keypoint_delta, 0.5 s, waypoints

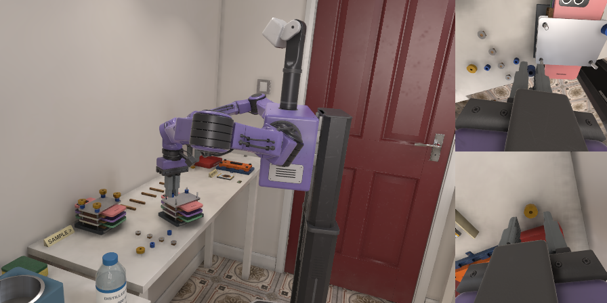R -149 512 1663, 0 100 0, -81 0 59, 40. L -161 440 1032, 0 100 -1, 78 1 62, 13. Base. Camera 566, 2 27 96, 100 -6 0

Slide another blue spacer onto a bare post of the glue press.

R500500500 L511496515498500499505500505 B500500500
